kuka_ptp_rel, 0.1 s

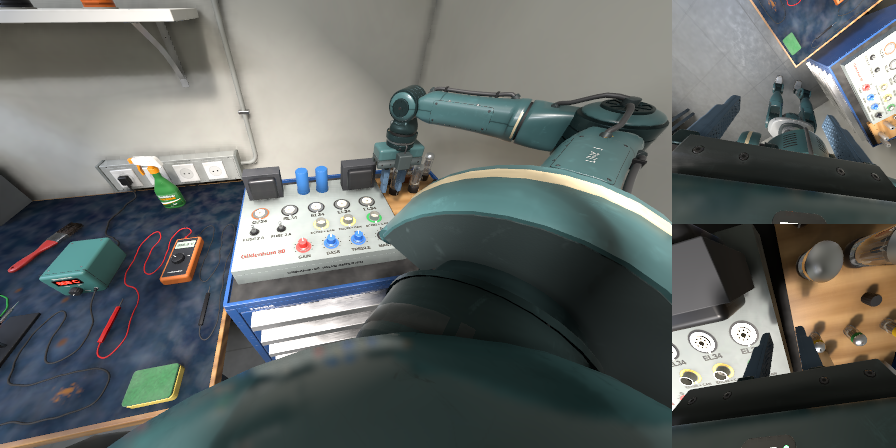R joints 72 104 -75 104 94 -87 40, 300 -548 101, 0 0 -100, -62 -79 0, 31. L joints 162 21 -125 74 -28 110 -137, 360 142 490, 0 0 -100, 0 -100 0, 110. Torso joints 487. Base. Head -49 44. Camera 82 -62 458, 46 -54 -70, -76 -65 0

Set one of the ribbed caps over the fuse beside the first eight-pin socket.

R: PTP_REL {A1 -0.53, A2 1.84, A3 -1.06, A4 -2.84, A5 0.88, A6 1.35, A7 -8.64}
